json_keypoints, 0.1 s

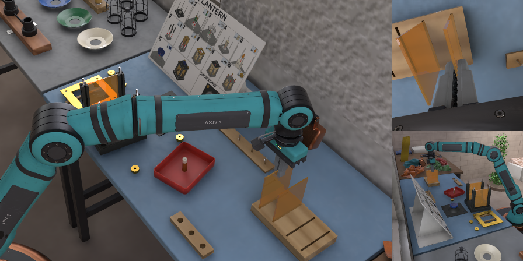R 578 -679 971, 0 0 -100, 39 92 0, 3. Base. Camera -427 -956 2105, 63 33 -70, 50 -86 4
{"arm": {"points": [577.7, -678.9, 1091.4, 573.1, -689.3, 971.4, 582.1, -668.2, 971.5]}, "base": [0.0, 0.0, 0.000]}

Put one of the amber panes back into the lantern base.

{"arm": {"points": [579.0, -667.1, 1135.8, 575.0, -676.2, 1015.8, 582.5, -657.4, 1015.8]}, "base": [0.0, -0.1, 0.000]}
